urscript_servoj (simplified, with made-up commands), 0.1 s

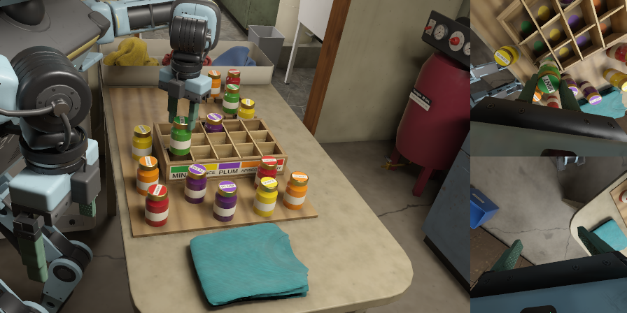R joints 17 123 31 124 124 -83 45, 379 -323 1040, 0 0 -100, 0 100 0, 110. L joints 128 51 -85 132 100 -94 -24, 377 193 937, 0 -1 -100, 96 -27 0, 42. Torso joints 353. Base. Camera 625 -697 1470, -10 83 -55, 97 21 13
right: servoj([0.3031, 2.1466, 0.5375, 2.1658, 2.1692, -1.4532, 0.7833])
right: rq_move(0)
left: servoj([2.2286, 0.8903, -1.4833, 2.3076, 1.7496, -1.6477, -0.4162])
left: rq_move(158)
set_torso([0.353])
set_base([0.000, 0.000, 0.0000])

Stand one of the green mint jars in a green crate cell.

left: servoj([2.2185, 0.8913, -1.4886, 2.3089, 1.7357, -1.6426, -0.4175])
left: rq_move(176)
